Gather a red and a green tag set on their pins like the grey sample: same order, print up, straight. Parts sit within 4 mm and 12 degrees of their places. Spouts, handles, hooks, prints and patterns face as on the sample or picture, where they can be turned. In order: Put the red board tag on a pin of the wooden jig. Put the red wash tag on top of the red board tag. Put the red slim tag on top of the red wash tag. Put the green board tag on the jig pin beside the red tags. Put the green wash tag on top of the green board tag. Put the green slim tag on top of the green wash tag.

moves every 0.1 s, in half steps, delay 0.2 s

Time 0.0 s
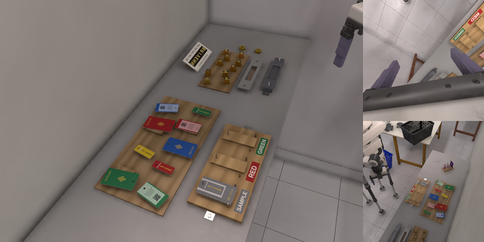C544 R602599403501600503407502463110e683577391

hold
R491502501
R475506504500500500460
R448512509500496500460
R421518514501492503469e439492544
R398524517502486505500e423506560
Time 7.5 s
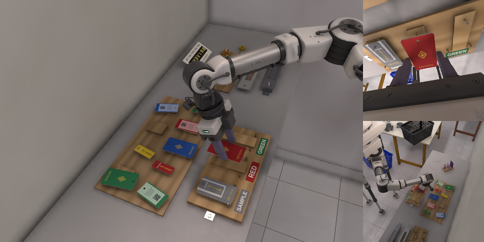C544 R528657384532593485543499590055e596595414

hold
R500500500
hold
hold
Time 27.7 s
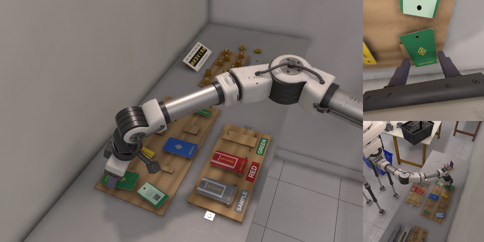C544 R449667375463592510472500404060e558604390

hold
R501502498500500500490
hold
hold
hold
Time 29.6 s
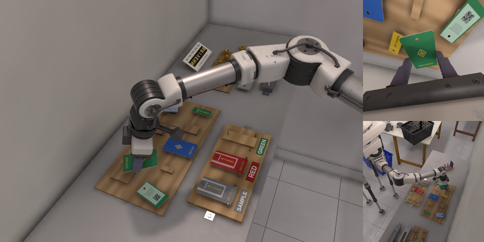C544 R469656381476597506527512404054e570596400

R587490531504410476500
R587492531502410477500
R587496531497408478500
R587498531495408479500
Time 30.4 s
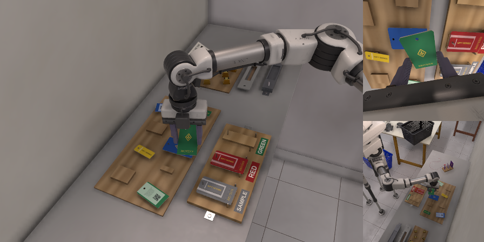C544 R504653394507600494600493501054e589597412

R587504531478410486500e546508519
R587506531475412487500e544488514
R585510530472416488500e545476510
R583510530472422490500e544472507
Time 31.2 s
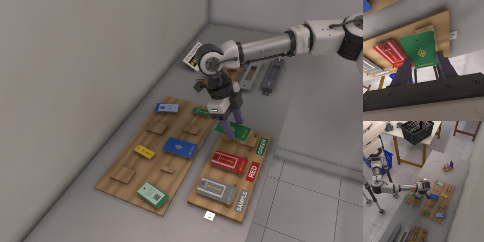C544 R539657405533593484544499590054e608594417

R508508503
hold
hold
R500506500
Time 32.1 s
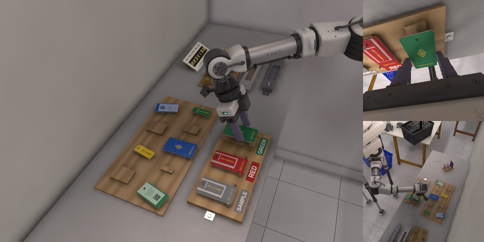C544 R541661406534593485543499590054e610596418

R500524500
R500514500499500502510
R500506500499500502507
R500502500500500500500
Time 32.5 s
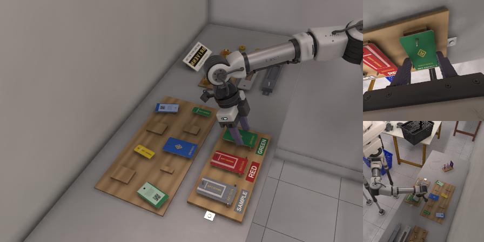C544 R541666406534593484543500590054e610599419

hold
hold
hold
hold
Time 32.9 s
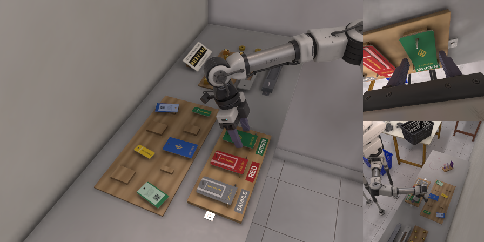C544 R541667406534593484543500590061e610599419

hold
R500488500
R497474497500500500495
R478458486501500503500
R453454470504502506500
R428462453510506514500
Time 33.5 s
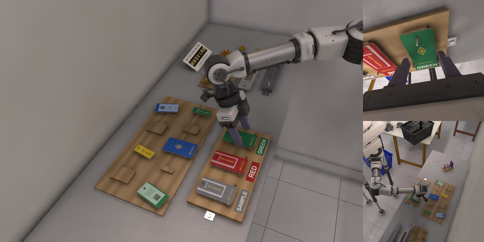C544 R539662405533593485543500590061e609597418

R410474442515508523500
R402484435520510526500e444476478
R398490434521510529500e444472473
R399496432521510531500
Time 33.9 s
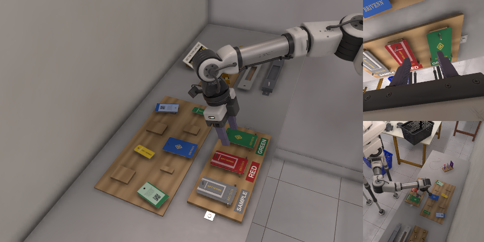C544 R525656396522597491547497588056e599592415

R398500434520510533500
R398502434518512532500
R398506434518512534500
R400510434518510534500
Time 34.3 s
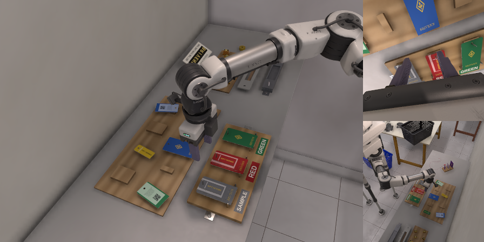C544 R504655382501600505554495584056e586589408

R402512437516510533500
R408516442513508528500
R420522450510506520500
R446524466506504513500
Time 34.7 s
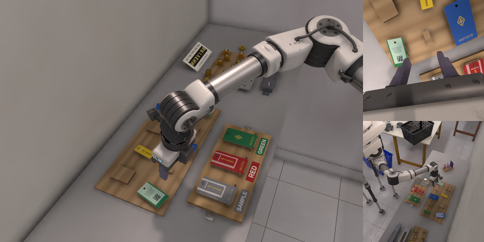C544 R483657369480596517562498579056e572588399

R471522481
R489514494501500503500
hold
hold
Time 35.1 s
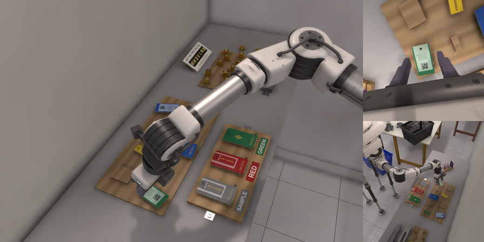C544 R473661362473594522563500577056e565591394

hold
R500510500500500500493
R499522497
R499528497499500502500
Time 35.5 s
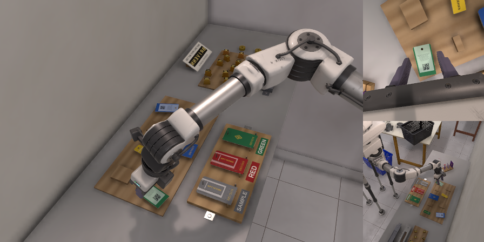C544 R473662362473594522563500577056e565591394

R501526498
R502520501
R500512500
hold
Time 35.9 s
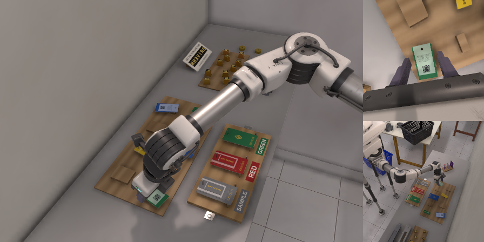C544 R473667362472594522563501577056e565594395

R500502500
R500500500500500500491
hold
hold
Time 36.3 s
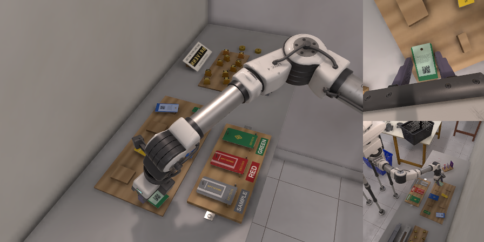C544 R473668362472594522563501577044e565594395

hold
R502488501
R505474504
R522458516500498500500
R539450533500496500500
R562452552500492500500
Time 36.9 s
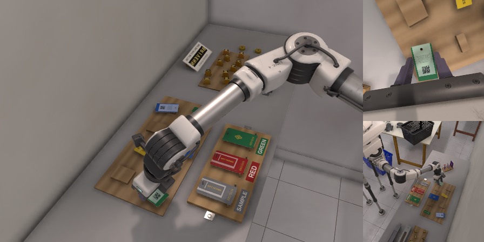C544 R474664362472594522563501578043e567591396

R579462563501490498500
R590474569501490498500
R591482571499490497500
R591488571498488499500e613510553
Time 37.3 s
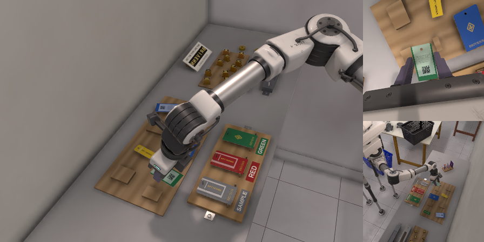C544 R487655373471593521558500581043e585585406

R591494571498488499500e615532552
R591500571500490500500e617530542
R591502571500490500500
R591506571500490500500
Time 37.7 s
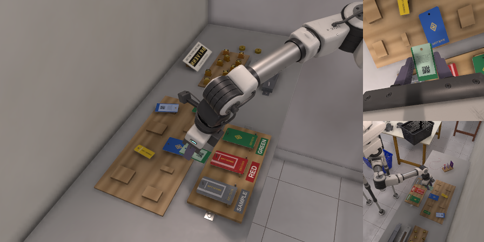C544 R507653388470594517552501586043e609588416

R588510570500490500500
R581516563500492500500
R570518553500494500500
R548520537501496498500
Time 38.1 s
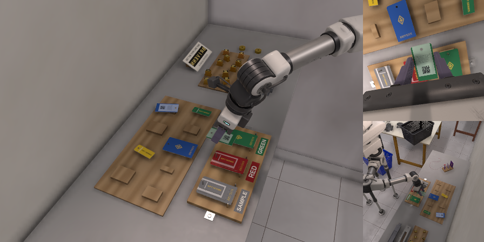C544 R527655404468593515545501589043e633591418

R525520520
R508514507
R503504503
hold
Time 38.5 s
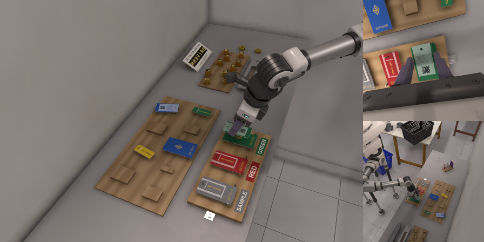C544 R534659409468594515543500590043e641593418

hold
R499506502
R501510504
R501516503
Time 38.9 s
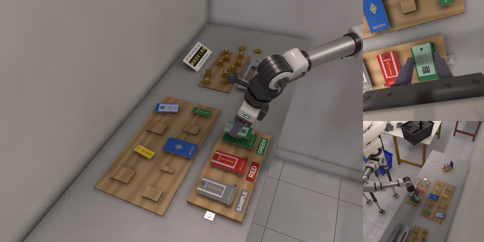C544 R535659409468594515543500590043e641593418

R502518501
R500522500
R500522500
R500518500
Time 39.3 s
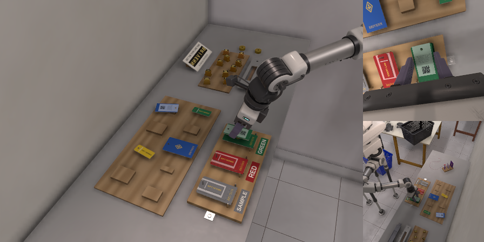C544 R535663410468594515543500590043e641595418

R500512500499500502510
R500506500500500500507
R500502500500500500500
hold
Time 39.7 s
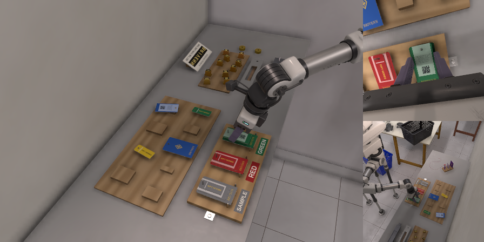C544 R535666410468594515543500590043e641596418

hold
hold
hold
hold
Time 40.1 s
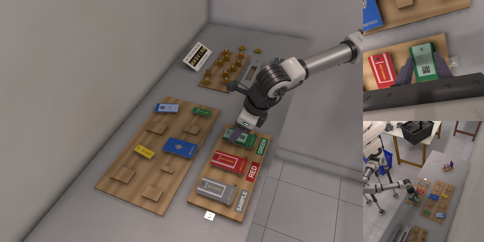C544 R535666410468594515543500590051e641596418

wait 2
R500488500
R497474503500500500488
R485460518
R469454538
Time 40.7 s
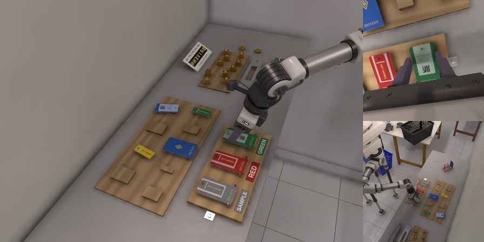C544 R534662410468594515543500590050e641595418

R448462562500502500500
R433478580501504498500
R425496590
R426506588500502500500
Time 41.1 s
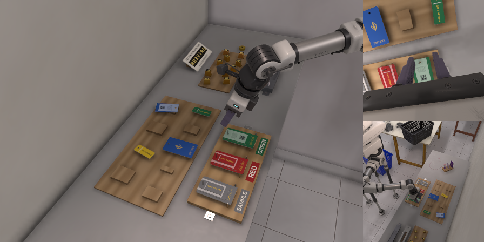C544 R525656421469594515544500590038e633593419

R433518580500504500500
R444524567
R463526544
R480524525
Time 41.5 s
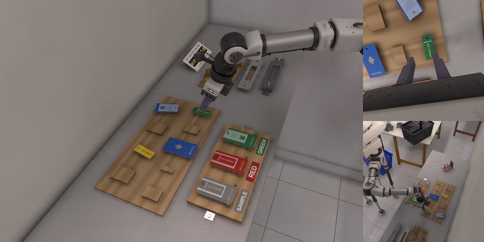C544 R511659439470594515546501589038e619598420

R492514510
hold
hold
hold
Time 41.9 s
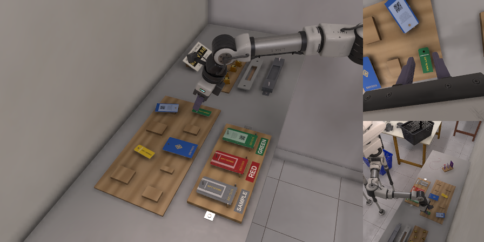C544 R509661441469594516546500589038e616601420

R502512501502500501492
R502524501
R502530501
R501526503
R500518500
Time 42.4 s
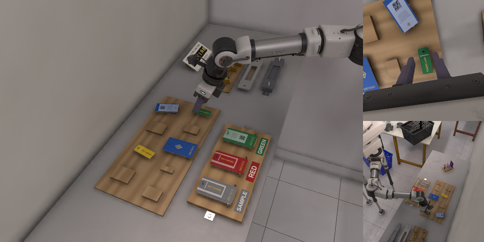C544 R509664441469594516546500589030e616602420

R500512500
hold
hold
R500500500500500500492
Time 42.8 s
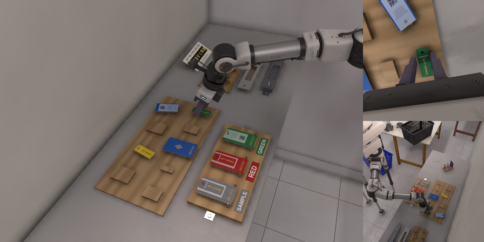C544 R509668441469594516546500589030e616604420

hold
hold
hold
hold
hold
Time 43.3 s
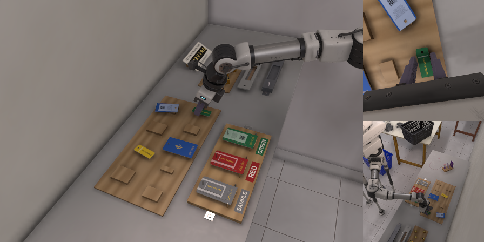C544 R509668441469594516546500589025e616604420

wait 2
R500488500
R503474497
R512454485
R527442467
R546444442500498500500
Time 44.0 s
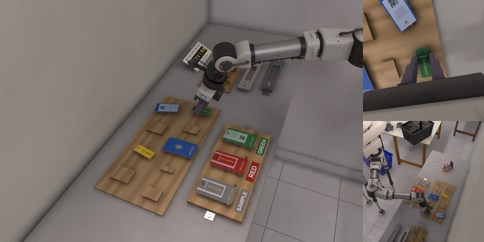C544 R510665441469594516546500589025e618601420

R562458422500496500500
R570478411
R571492409498496499500e564484493
R564510417
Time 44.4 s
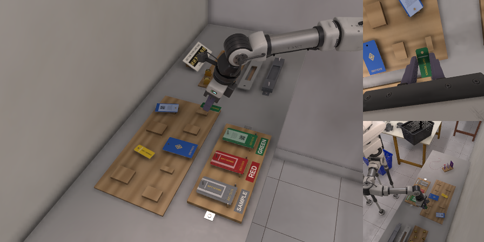C544 R520654428468593517545499589025e630593419

R554520432
R536524453
R520522475500498500500
R506516489
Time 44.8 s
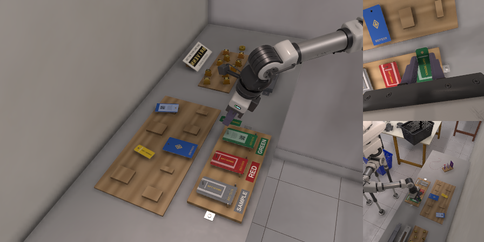C544 R532657412468594516544499590025e639592418

hold
hold
hold
R500506500
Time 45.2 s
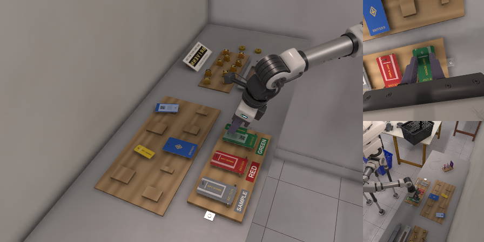C544 R533659410468593516543499590025e640593418

R498512499
R498516499
R498518499
R500518500
R500518500
